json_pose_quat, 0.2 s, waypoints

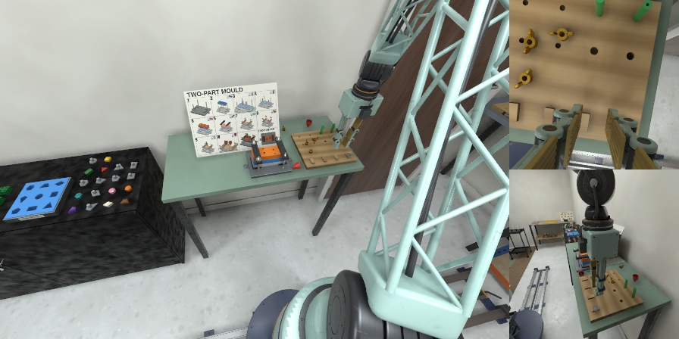R 660 -331 94, 0 2 -100, 0 -100 -2, 34. Camera 56 195 726, 63 -13 -76, -20 -98 0
{"arm": {"position": [0.660, -0.331, 0.094], "rotation": [0.008, -1.000, -0.002, -0.001], "gripper": 0.034}}

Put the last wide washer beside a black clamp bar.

{"arm": {"position": [0.641, -0.363, 0.086], "rotation": [0.000, -1.000, -0.001, 0.001]}}
